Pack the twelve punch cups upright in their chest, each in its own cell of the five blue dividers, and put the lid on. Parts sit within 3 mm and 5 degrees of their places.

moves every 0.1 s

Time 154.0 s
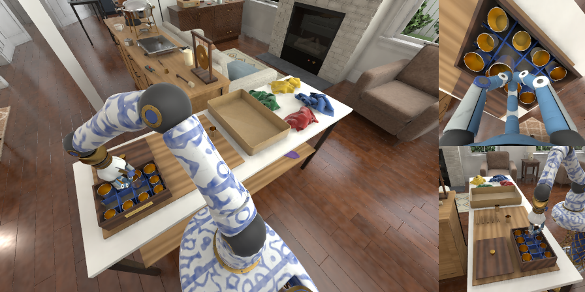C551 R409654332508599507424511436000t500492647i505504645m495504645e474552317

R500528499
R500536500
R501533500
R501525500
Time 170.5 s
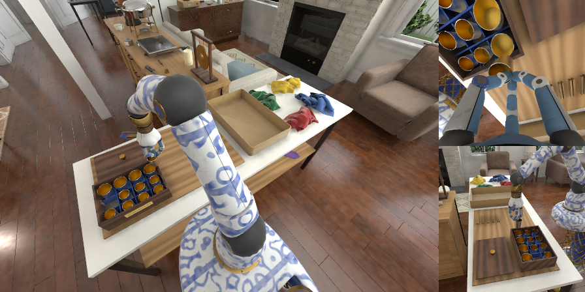C551 R427651363495600497541505591000t500491646i506504646m495503646e482548317

R466500461498516501500
R466500461498516501500
R466500461498516500500
R466500461498516500500
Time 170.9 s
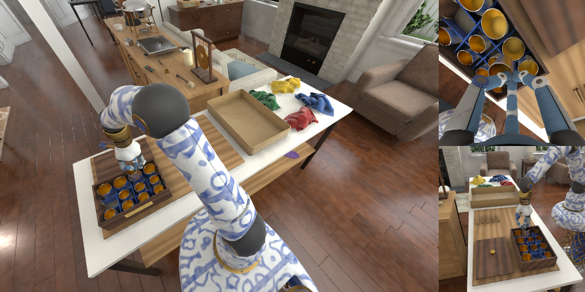C551 R411652346494600496562507578000t500491646i506504646m495503646e474548310

R466500461498516501500
R467500461498515501500
R467500462498515500500
R468500464498514500500
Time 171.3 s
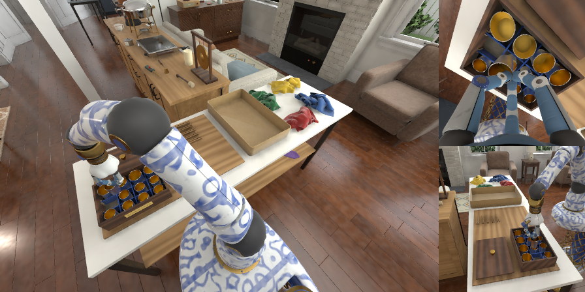C551 R396652329493600495578509561000t500491646i506504646m495503646e467550303

R476501472499511501500
R484501482499508501500
R491500489499505501500
R495501494
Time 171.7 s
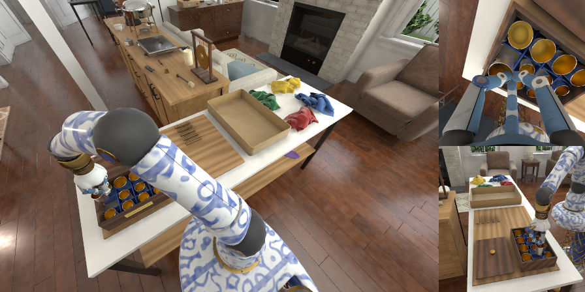C551 R390652322491599495584510553000t500491646i506504646m495503646e462552298

hold
hold
hold
hold
hold
